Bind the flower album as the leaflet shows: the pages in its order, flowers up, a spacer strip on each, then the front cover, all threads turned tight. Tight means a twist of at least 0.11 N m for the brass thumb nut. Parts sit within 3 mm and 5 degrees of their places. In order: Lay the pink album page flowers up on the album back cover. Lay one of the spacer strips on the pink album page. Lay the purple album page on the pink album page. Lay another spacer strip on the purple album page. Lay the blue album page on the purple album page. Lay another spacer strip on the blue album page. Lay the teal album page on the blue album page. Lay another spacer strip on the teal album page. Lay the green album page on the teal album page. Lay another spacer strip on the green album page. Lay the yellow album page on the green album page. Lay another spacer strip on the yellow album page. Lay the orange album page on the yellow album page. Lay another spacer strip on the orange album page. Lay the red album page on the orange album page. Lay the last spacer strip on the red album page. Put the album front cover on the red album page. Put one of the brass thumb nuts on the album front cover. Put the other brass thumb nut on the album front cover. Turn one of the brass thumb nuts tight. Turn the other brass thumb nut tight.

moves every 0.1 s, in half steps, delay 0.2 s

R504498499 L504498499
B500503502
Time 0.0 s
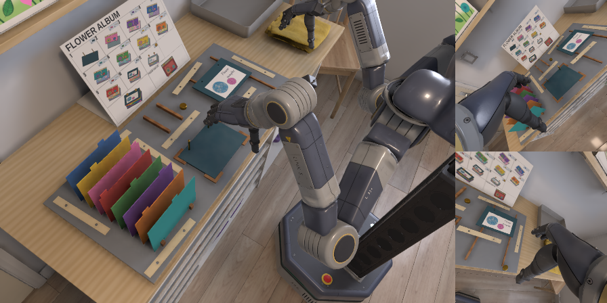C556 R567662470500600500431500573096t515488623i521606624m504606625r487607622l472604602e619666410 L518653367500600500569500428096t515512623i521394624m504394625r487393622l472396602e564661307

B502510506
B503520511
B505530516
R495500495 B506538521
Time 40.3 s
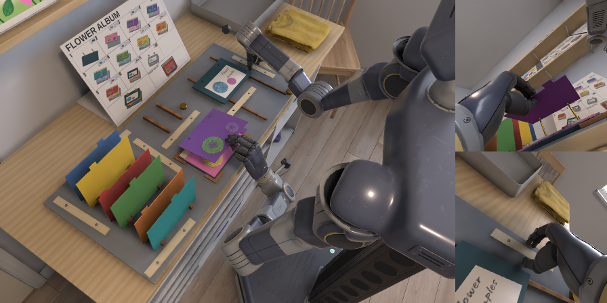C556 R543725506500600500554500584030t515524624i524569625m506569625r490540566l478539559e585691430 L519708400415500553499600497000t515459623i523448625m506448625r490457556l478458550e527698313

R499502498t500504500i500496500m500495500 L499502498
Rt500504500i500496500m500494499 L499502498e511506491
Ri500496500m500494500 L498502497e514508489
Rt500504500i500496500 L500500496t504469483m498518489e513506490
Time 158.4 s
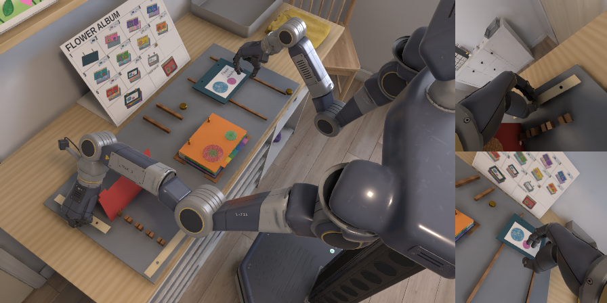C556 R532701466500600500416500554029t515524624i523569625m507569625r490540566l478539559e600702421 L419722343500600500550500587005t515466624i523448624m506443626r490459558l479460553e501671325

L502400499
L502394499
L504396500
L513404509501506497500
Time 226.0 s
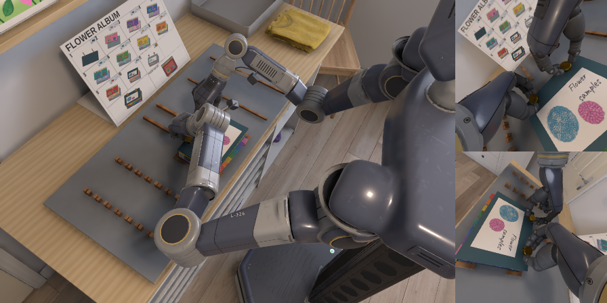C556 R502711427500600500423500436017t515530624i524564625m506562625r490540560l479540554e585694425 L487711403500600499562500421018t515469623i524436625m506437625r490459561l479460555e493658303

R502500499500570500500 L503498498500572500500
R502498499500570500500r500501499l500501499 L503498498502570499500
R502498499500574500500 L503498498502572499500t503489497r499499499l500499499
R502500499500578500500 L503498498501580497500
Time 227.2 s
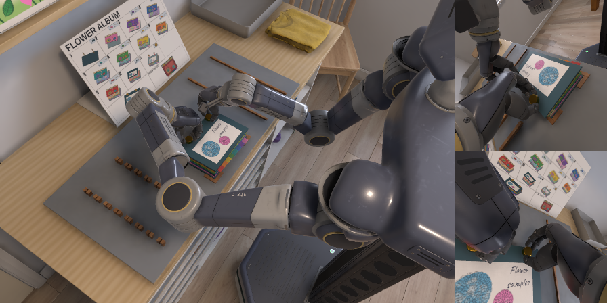C556 R502711427499600500443499582017t514529624i524562625m506561625r490543556l478542551e586699408 L487711403500600501416500445018t515470624i524437625m506437625r490457556l478458551e492654321

R502500499500500500500 L502498499500500500500
hold
Rt504516495m500496498
hold
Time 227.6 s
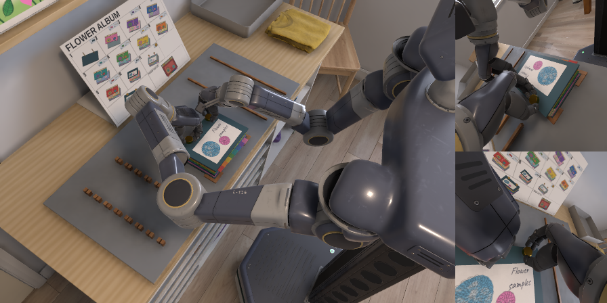C556 R502711427499600500446500584017t514529624i524562625m506561625r490543556l478542551e585699408 L487711403500600501415501448018t515470624i524437625m506438625r490457556l478458551e493654322

R500498500 L502498499500500500500
hold
hold
hold
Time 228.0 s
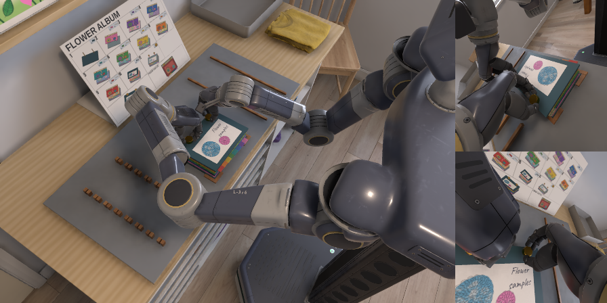C556 R502711427500600500445500584017t515530624i524563625m506561625r490543556l478542551e585699408 L487711403500600501415501448017t515470624i524437625m506438625r490457556l478458551e493654322

hold
R500498500500498500500t502508498i499497499m500498499 L502498496498498501500t501494499i499504499m500503499
R500498500500496500500t500501500i500500501m500499500 L504498495497496499500t500499500i500500501m500501500
R500500500500498500500t500499500i500502500m500502500 L504498495t500501500i500498500m500499500
R501500497t500498500i500503500m500503500 Lt501502500i500497500m500498500
R501498497500482500500t500497500i500504500m500505500 L502498496500484500500t501504499i500496499m500497499
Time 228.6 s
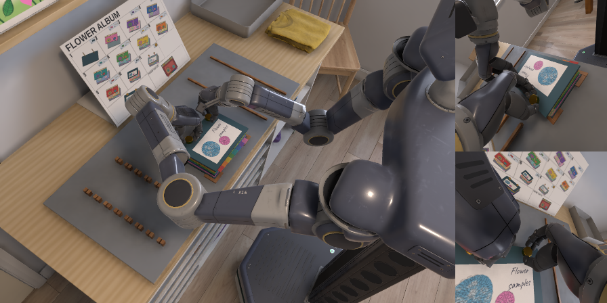C556 R502711427499600500444500583019t515528625i524563626m506561625r490543556l478542551e585699408 L487711403500600500416500446020t515471624i524436626m506437626r490457556l478458551e493654322

R502498499500460500500t500495500i500507500m500508500r500499502l500499501 L503498498500460500500t500506500i500494500m500492499r500501502l500501501
R504500500500436500500r501497503l500500503 L503498498498436501500m500492499r500503503l501502505e496510434
R504500500500418500500t500498500r500499506l500499503 L503498498501418502500i500497500m500495500r500502506l500501503
R503498501500414500500m500502501r500499504l501498506 L502500499501414502500m500499500r500501504l501502505e500502429
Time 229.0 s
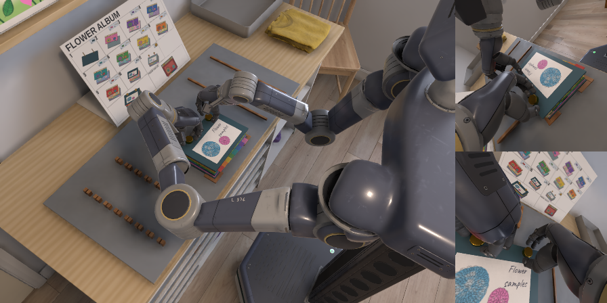C556 R502711426500600500428500569030t515523625i524569626m506568625r490542557l478541552e588700409 L487711403500600500429500430031t515476624i524431626m506430625r490458557l478458552e492656317

R501498502501416502500 L503500501500416500500m500501500l500500503
R501500502501420502500r500500502l500500503 L503498501500420500500r500500502
R503500501498424501500r500500502l500500502 L504498500500424500500r500500502l500500502e508518476
R503498501498422501500r500500502 L504500500500422500500r500500502e524560492
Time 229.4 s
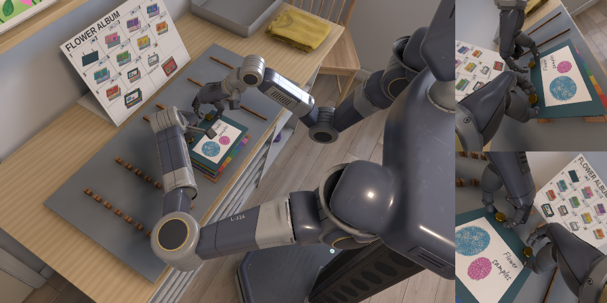C556 R502711426500600501401500512034t514522624i524571626m506572626r490540562l478539558e592701413 L487712403499600499485499401035t515478624i524429625m506428625r490460562l478460557e492655302

R503498501500418500500r500500502 L503500501500418500500r500500502e526568512
R502498499500414500500r500500502 L500498500500412500500r500500502
R502498499500412500500 L500498500500410500500r500500502l501501501
R501498502500410500500t501506500i500495500m500494500 L500498500498408501500t500496500i500505500m500504500
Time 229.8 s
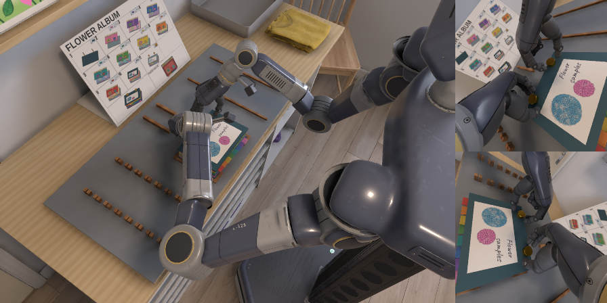C556 R502712427500600500412500453034t514522625i524571626m506572626r490540565l478539559e589697421 L487711403500600500544500410035t515478624i524429625m506428625r490460565l478460559e496664300

R502498499500410500500 L502500499498408501500e511516578
R501498497498416501500t500505500i500494500m500494500 L502502499498414501500t500496500i500505500m500504500
R502498499499434503500t500505500i500494500m500494500 L503502498498432501500t500496500i500505500m500504500
R502498499501454502500i500494500m500494500 L504502495497452499500i500505500m500504500
